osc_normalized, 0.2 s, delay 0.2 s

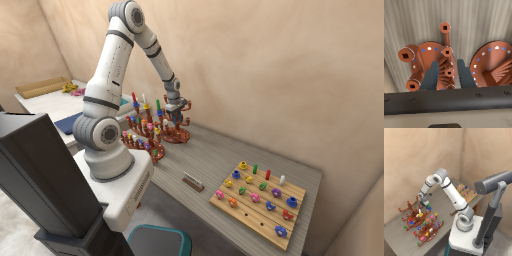R 510 -129 163, 1 0 -100, -88 47 -1, 32. Base. Camera -350 -426 667, 82 20 -53, 19 -98 -8

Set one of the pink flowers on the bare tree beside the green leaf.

[-0.213, -0.190, -0.035, 0.000, 0.000, 0.000, 0.41, 0.000, 0.000, 0.000]
